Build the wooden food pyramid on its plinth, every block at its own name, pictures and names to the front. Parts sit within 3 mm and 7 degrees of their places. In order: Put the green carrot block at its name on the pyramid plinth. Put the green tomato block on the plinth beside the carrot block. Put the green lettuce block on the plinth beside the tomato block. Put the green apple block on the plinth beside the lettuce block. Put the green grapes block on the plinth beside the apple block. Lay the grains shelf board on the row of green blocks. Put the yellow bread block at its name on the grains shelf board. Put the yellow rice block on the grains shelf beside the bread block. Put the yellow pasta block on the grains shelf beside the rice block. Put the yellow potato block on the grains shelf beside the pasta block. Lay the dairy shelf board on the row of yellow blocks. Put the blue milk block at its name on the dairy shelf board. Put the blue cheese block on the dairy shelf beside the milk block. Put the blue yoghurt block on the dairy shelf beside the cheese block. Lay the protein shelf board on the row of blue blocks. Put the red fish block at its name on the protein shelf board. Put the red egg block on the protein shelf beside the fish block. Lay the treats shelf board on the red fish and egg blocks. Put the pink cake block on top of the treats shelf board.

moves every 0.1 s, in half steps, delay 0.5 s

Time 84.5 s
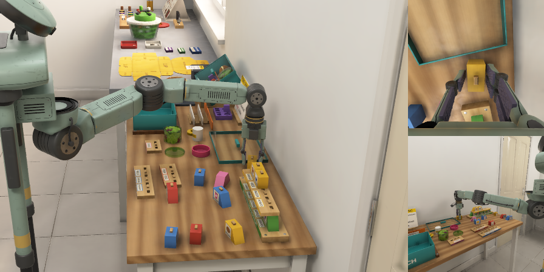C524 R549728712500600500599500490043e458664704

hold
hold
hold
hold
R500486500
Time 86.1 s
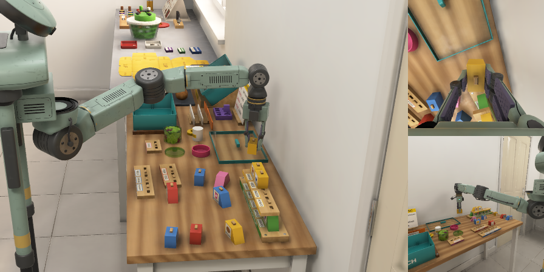C524 R549708710500600500595500469031e459656701

R504484420500580500500
R504488420500578500500
R502494419500580500500
R502498419500580500500
R502500419499578502500
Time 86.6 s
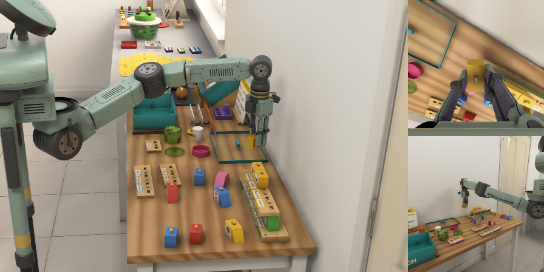C524 R549697693500600500551500414031e461651697

R505498419499578502500
R505500419498578499500
R504500420498578499500
R503500422500578500500
R503500418500578500500
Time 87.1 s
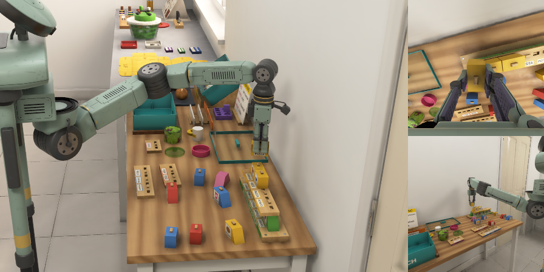C524 R550695671500600501481501402031e464650692

R503502425500572500500
R502502431500568500500
R502506454498550499500
R501510475498530499500
R501508491500514500500
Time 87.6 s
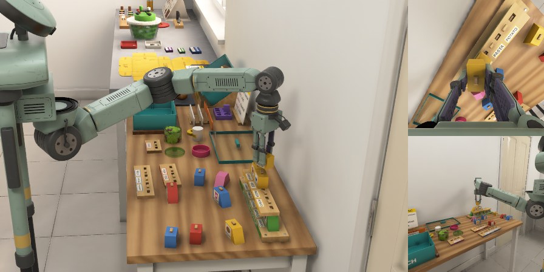C524 R552695650500600500421500439031e470651685

R500504496
hold
hold
R500508500
R498518499500502500500
